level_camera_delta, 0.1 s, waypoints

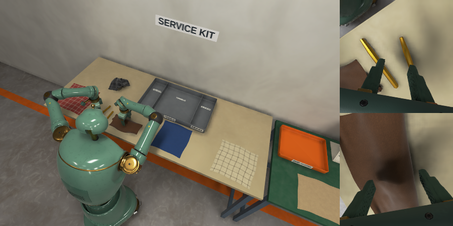R -257 1246 897, 1 100 -1, 41 0 91, 76. L -471 1195 943, 0 100 0, -39 0 92, 40. Base. Camera 1287, 5 78 62, 100 -7 0

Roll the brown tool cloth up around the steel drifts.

R500517501501500500500 L501500499500501500500 B500500500
